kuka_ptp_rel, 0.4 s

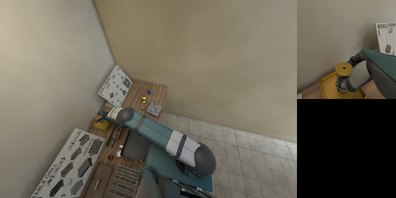R joints -76 82 65 -18 52, 209 723 144, -37 48 -79, 81 59 -1, 33, tips 17 20 124, 20 68 126, 4 68 125. Torso joints 869. Camera 6 192 1026, 51 13 -85, 26 -97 0

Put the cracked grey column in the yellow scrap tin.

PTP_REL {A1 -0.33, A2 4.83, A3 -6.00, A4 0.80, A5 -0.19}
GRIP(18.4)
